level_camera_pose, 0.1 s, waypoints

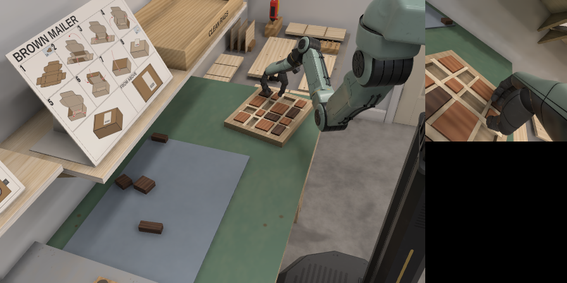R 234 981 1518, 0 100 1, -88 0 48, 36, tips 19 29 148, 31 84 150, 8 84 150, -13 49 78. Base. Camera 1050, -2 64 77, 100 3 0
R558745630500600501412500548036t500500500i500500500m500500500r500500500 B500500500

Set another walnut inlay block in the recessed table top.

R553745621500600500408500540035i500499500m500499500r500500501
